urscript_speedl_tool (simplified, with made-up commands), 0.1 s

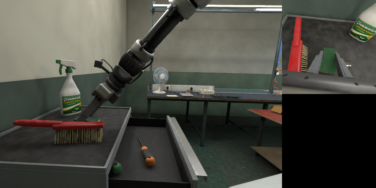R -207 189 537, -65 75 8, 13 0 99, 42. Camera 313, 0 17 99, 100 -2 0

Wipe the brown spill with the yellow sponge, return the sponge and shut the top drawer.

speedl(in_tool([-0.096, 0.080, -0.194, 0.00, 0.00, 0.00]), a=5)
rq_move(172)
